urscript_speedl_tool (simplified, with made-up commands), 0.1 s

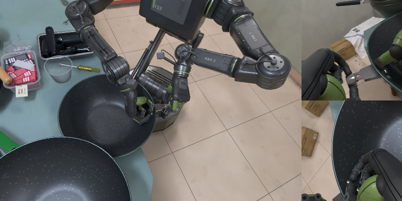R 110 669 367, 88 48 0, -35 64 -69, 0, tips 18 35 106, 19 56 108, 6 44 68, -10 41 60, -21 40 55. L 169 665 397, -26 92 -30, -18 26 95, 12, tips 17 -28 107, 17 -65 108, 6 -45 64, -10 -43 56, -22 -42 51. Camera 750, 13 83 54, 99 -16 0

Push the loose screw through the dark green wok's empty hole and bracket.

right: speedl(in_tool([0.000, 0.000, 0.000, 0.00, 0.00, 0.00]), a=5)
right: rq_move(254)
right: set_thumb([0.000, 0.000, 0.000])
right: set_index([0.000, 0.000, 0.000])
right: set_middle([0.000, 0.000, 0.000])
right: set_ring([0.000, 0.000, 0.000])
right: set_little([0.000, 0.000, 0.000])
left: speedl(in_tool([0.000, 0.000, 0.000, 0.00, 0.00, 0.00]), a=5)
left: rq_move(255)
left: set_thumb([0.000, 0.000, 0.000])
left: set_index([0.000, 0.000, 0.000])
left: set_middle([0.000, 0.000, 0.000])
left: set_ring([0.000, 0.000, 0.000])
left: set_little([0.000, 0.000, 0.000])
